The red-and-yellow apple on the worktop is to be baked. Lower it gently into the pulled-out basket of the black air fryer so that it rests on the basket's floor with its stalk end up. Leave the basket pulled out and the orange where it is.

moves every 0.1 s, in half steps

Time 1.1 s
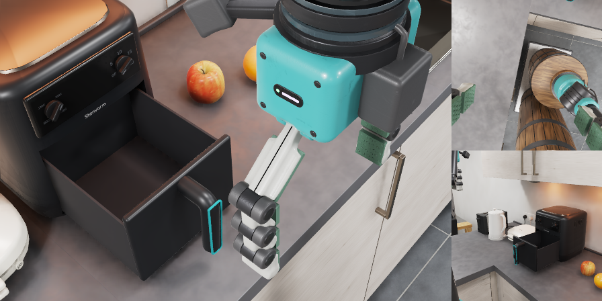C547 R512590320500600500567500574116

R502498500
R501504510
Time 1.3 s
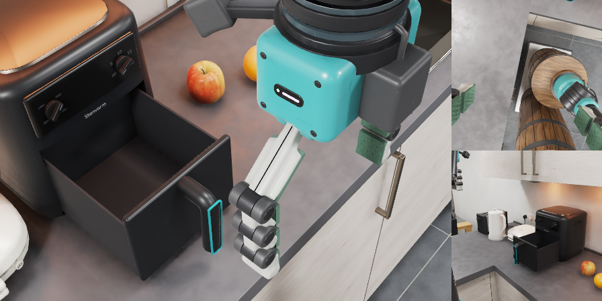C547 R512591320500600500567500574116

R501512524
R500524548500498500500
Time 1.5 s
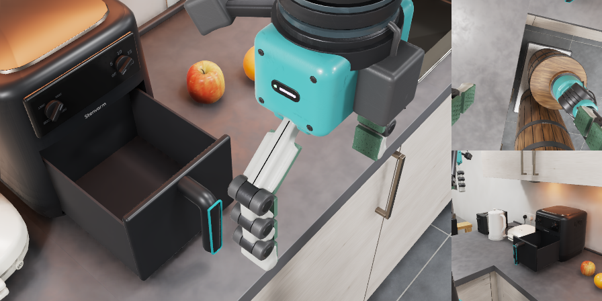C547 R512592324500600500567500574116

R501536573500496500500
R501546591500494500500
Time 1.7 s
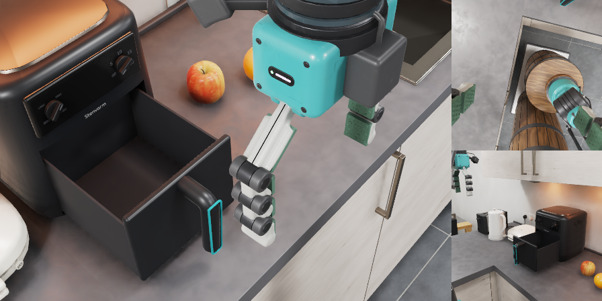C547 R512597332500600499566501575116

R500550597502494500500
R500552599502494500500
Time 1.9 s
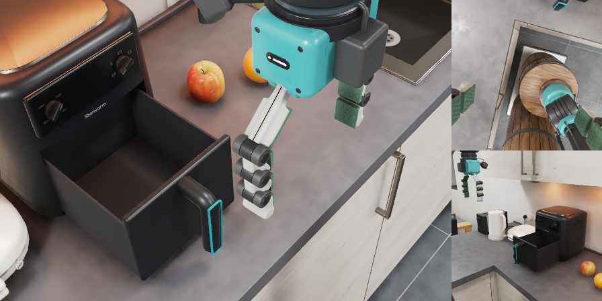C547 R512603343500600499564501577116

R500552599502494500500
R500552599504494500500
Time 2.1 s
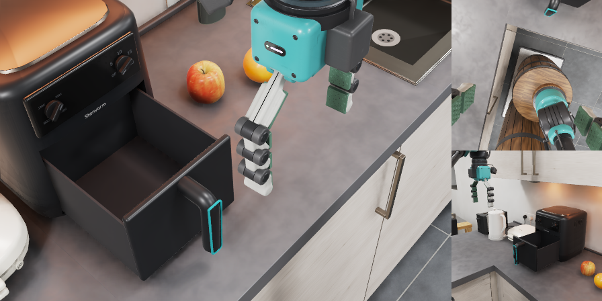C547 R512609353500600498562501578116

R498552598504492500500
R498554598504492500500
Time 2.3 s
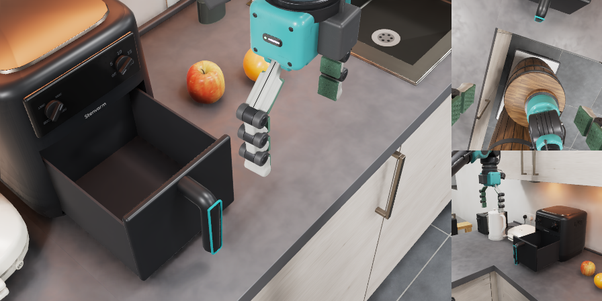C547 R511614364500600498560501580116

R498554598504492500500
R498554596504492500500
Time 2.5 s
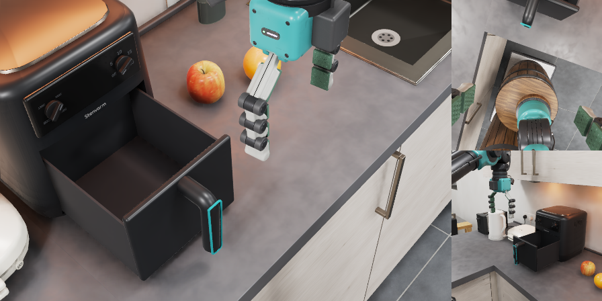C547 R511620374500600499557501582116

R496554596502492500500
R496554598502492500500
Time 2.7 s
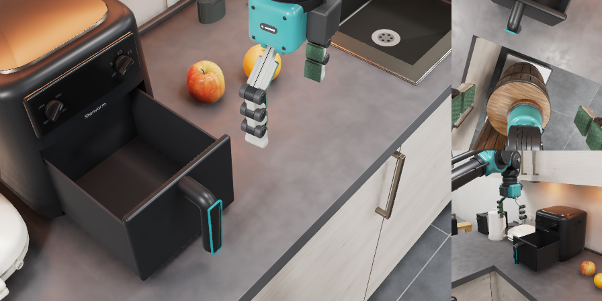C547 R511626384500600498555502583116

R494554598504492499500
R492554598504490499500
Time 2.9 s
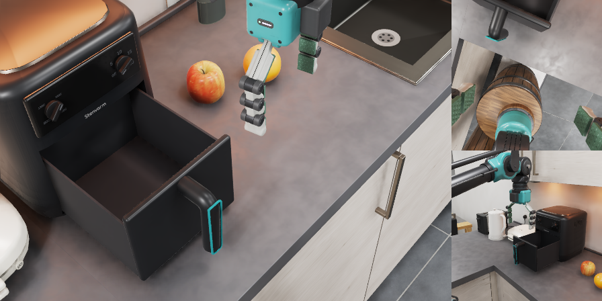C547 R510632395500600499552501585116

R492554596504490500500
R492556598502492500500
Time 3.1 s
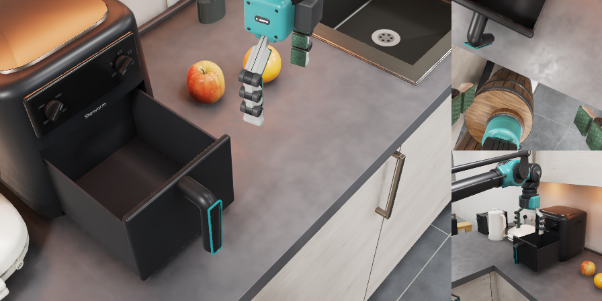C547 R509638405500600499549501587116

R490556597502492500500
R486556595502492498500
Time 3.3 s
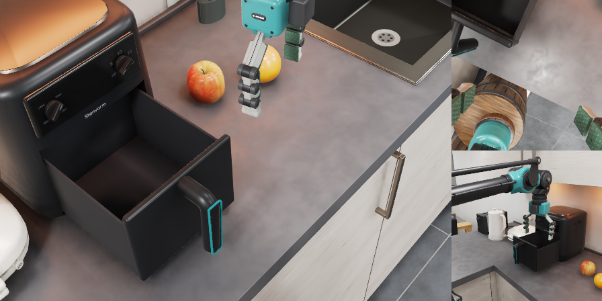C547 R508645415500600498547502588116

R486556595504492499500
R484556595504492500500
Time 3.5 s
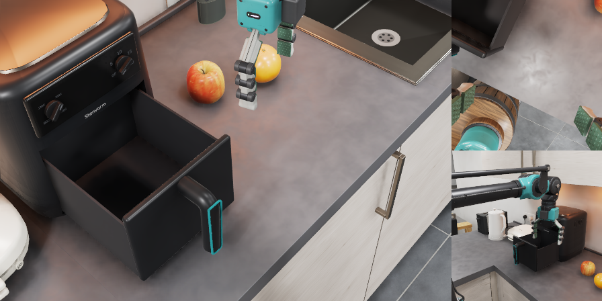C547 R507651425500600499544501590116

R482556593502494500500
R478556592502494500500
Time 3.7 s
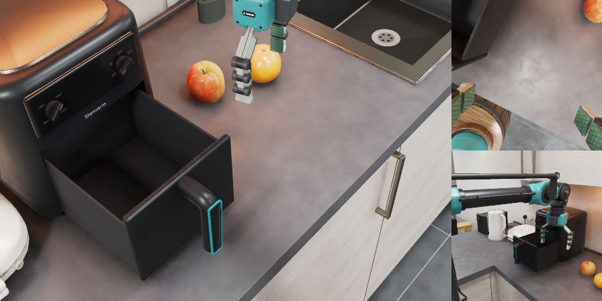C547 R505657435500600499542501591116

R474556592502494500500
R472556591502494500500
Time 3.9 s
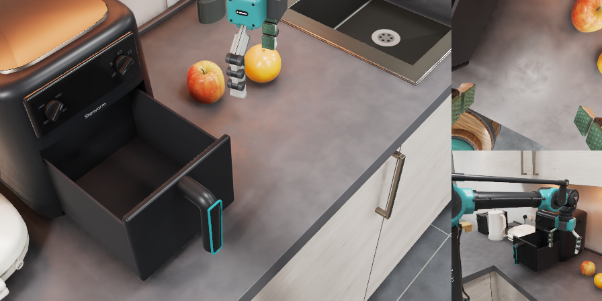C547 R502664445500600499540501592116

R469556589502494500500
R463556584
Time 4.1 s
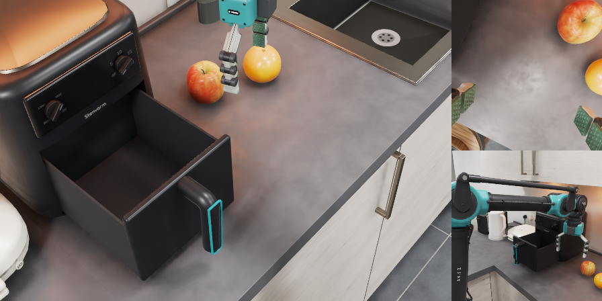C547 R498670455500600499538501593116

R456556581
R457548571
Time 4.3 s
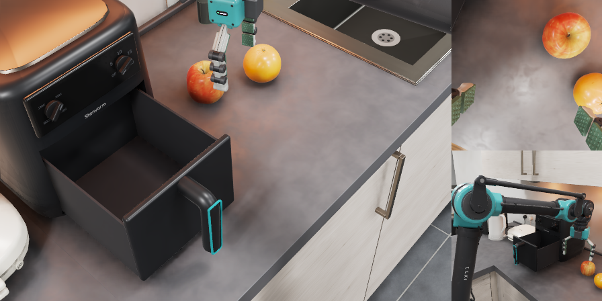C547 R493676464500600499538501593116

R461538556
R469526534
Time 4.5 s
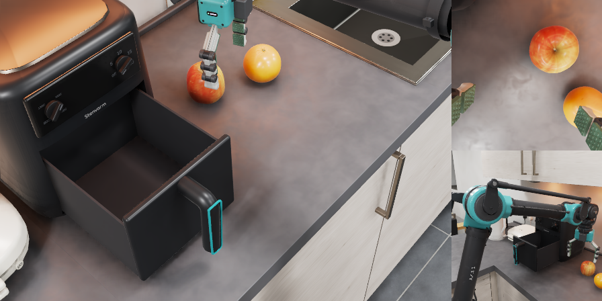C547 R490680469500600499538501593116

R479514520
R491504507
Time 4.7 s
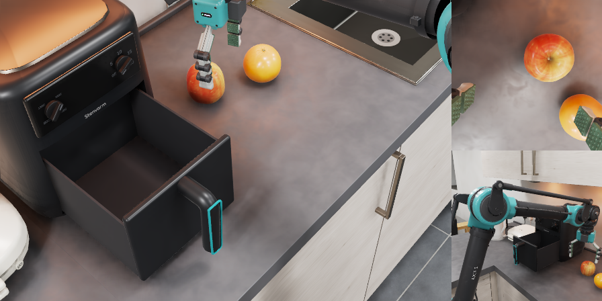C547 R488682471500600500538500593116

hold
hold
hold
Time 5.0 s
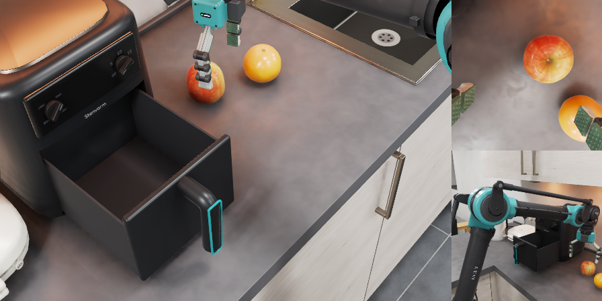C547 R488682471500600500538500593116

R500496498
R500494496
hold
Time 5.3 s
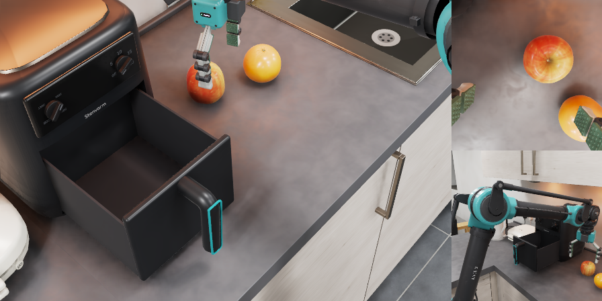C547 R488681471500600500538500593116

R502494496
hold
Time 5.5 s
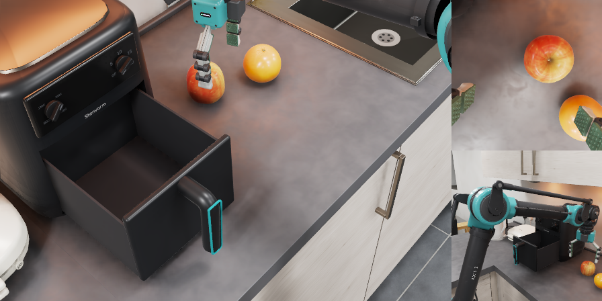C547 R488681471500600500538500593116

hold
hold
R493508507
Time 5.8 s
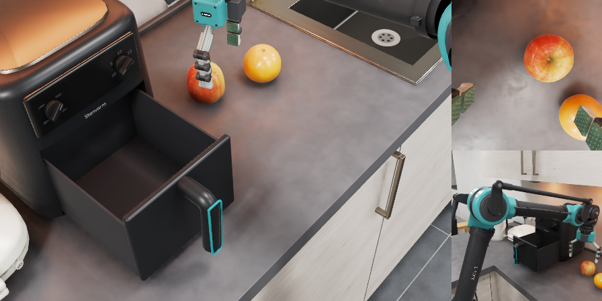C547 R488681470500600500538500593116

R484522518
R474540531
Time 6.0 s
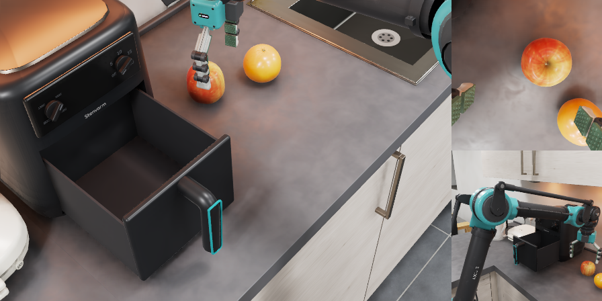C547 R486684472500600500538500593116

R469552536500500500484
R472554533
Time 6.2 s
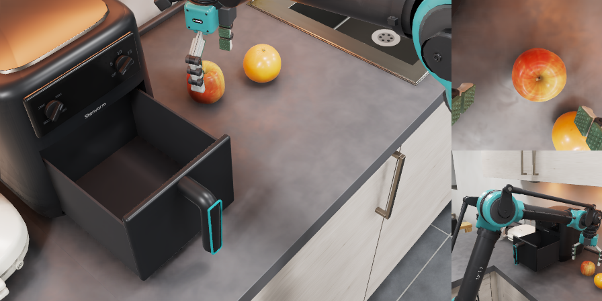C547 R483689477500600500538500593116

R479548522
R489534511
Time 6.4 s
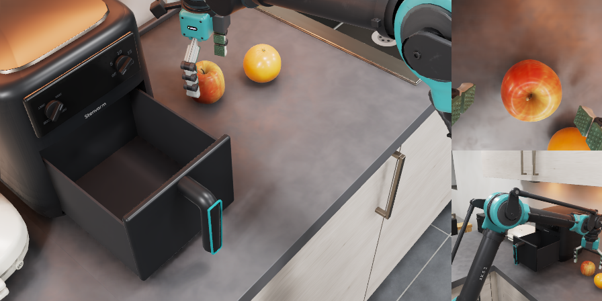C547 R480695479500600500538501593114

R496522503
R500510500
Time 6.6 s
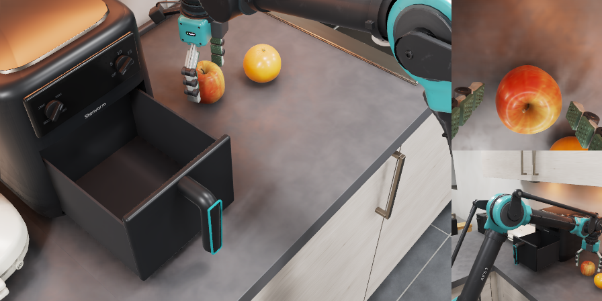C547 R480698480500600500538500593100

hold
hold
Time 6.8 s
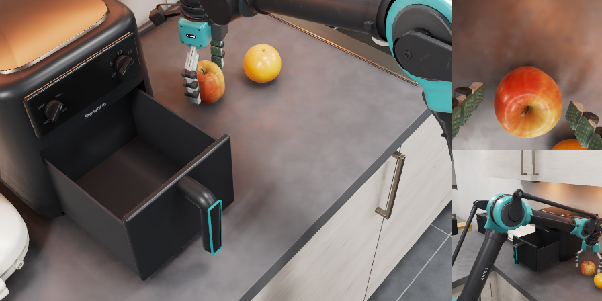C547 R480699480500600500538500593100

R500496498500500500469
hold
hold
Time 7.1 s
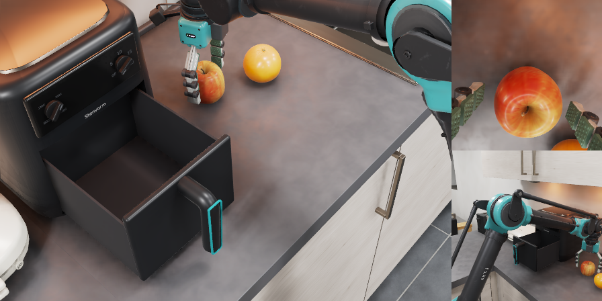C547 R480699480500600500538500593099

hold
hold
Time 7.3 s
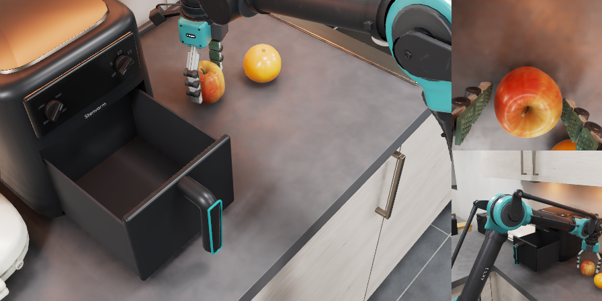C547 R480699480500600500538500593079

hold
hold
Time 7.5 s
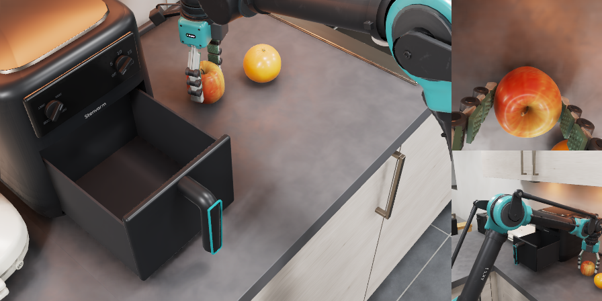C547 R480699480500600500538500593072

hold
R505482491500500500496
R510466483
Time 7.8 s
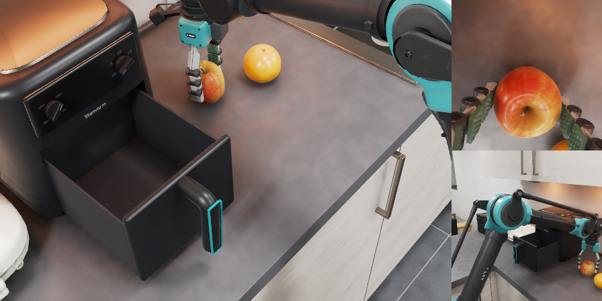C547 R480698480500600500538500593072

R520444468
R526428455500504500500
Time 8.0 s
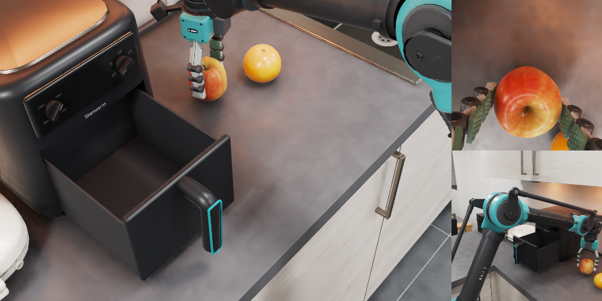C547 R482693477500600500538501593072

R530420439500508500500
R531420429500512500500
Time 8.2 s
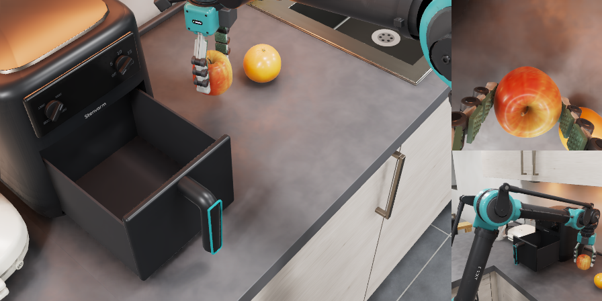C547 R485684471500600500541500591072

R528422421500514500500
R523428416500516500500
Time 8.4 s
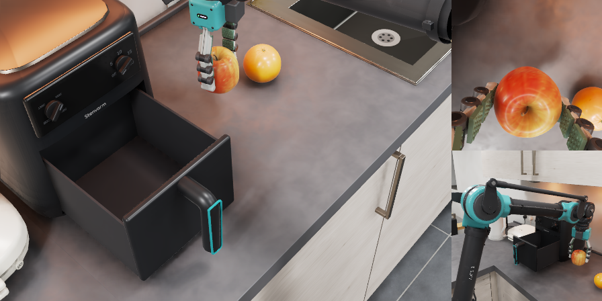C547 R488676463500600500545500589072

R513434411500516500500
R508440406500518500500
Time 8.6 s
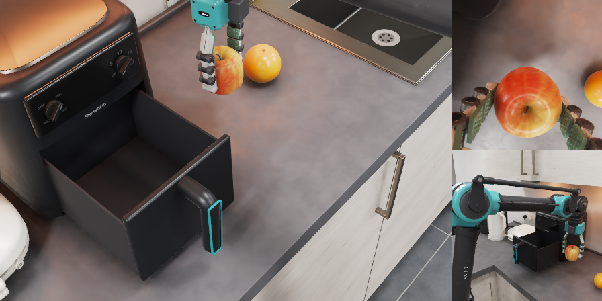C547 R489671456500600500549500587072

R498446403498518500500
R488450402498518500500
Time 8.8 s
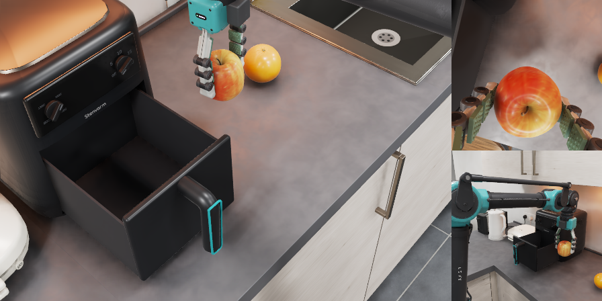C547 R489664443500600501557500582072

R478458401498516500500
R468466399500514500500
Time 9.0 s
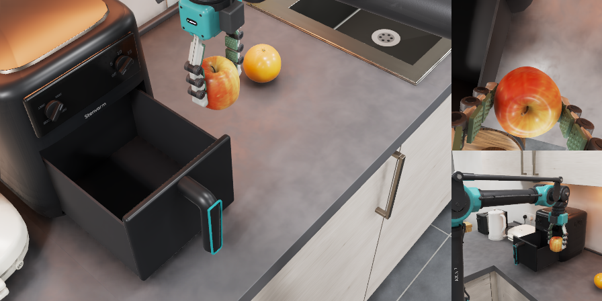C547 R487659433500600500562500579072

R456474402498512500500
R447480405498510502500
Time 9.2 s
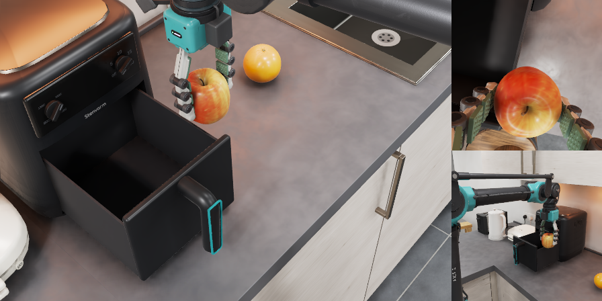C547 R483657422501600501565499576072

R441486410
R436492417
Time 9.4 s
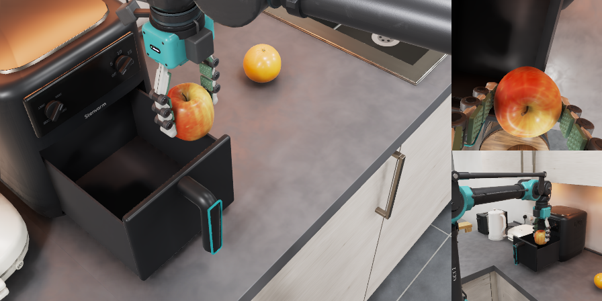C547 R477655413500600501567500574072

R440496432
R450498449
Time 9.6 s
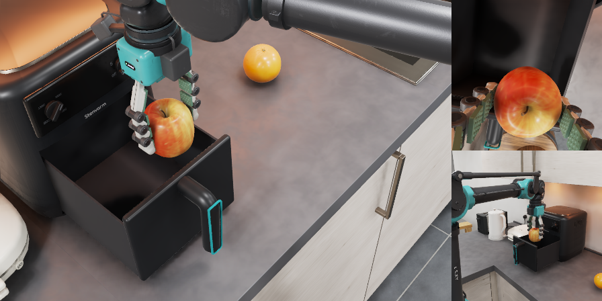C547 R470655405500600501567499574072

R468500468
R482500484
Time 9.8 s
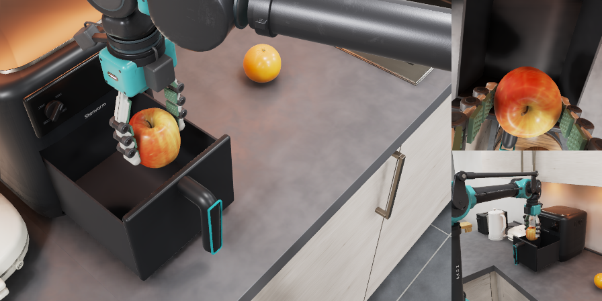C547 R466656401500600500567500574072

R493498493
R498496498500500500500
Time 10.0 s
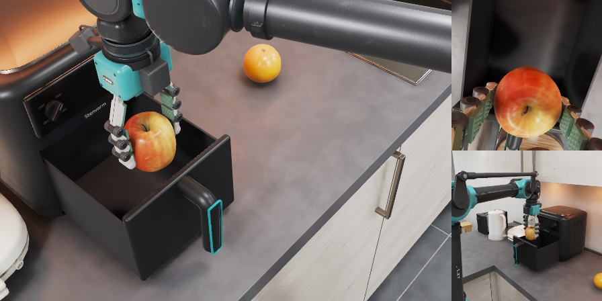C547 R465656401500600500567500574072

hold
hold
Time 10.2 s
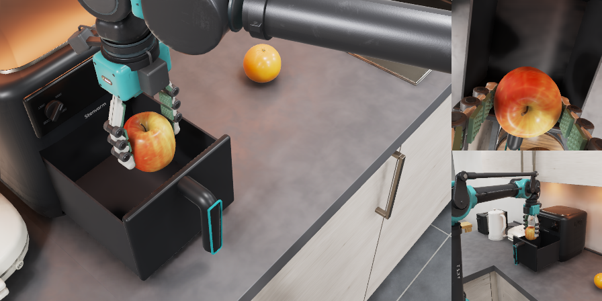C547 R465656401500600500567500574072

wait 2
R502498502
hold
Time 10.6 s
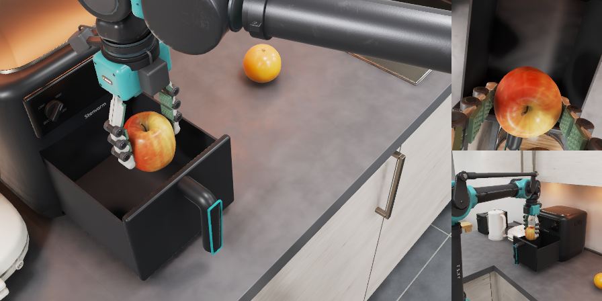C547 R465656401500600500567500574072

hold
hold
R493510505
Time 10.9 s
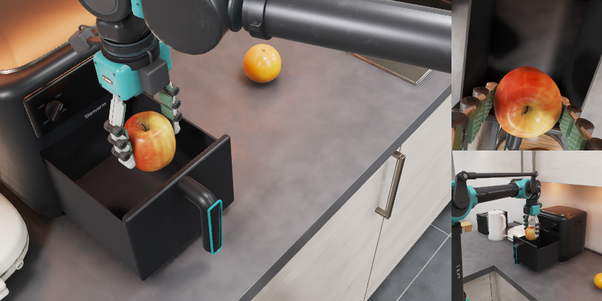C547 R465656401500600500567500574072

R484526514
R471548525
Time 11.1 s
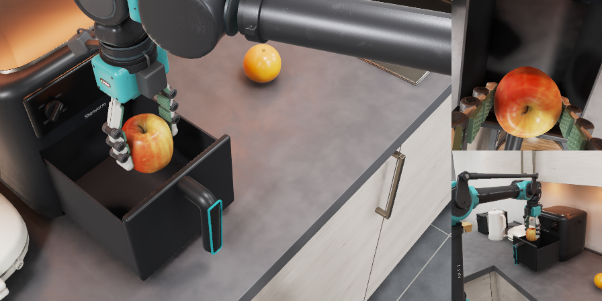C547 R463659402500600500567500574072

R462568531
R464586530
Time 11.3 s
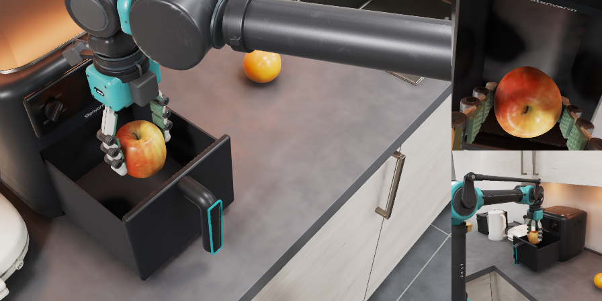C547 R459666406500600500567500574072

R473594523
R482590514
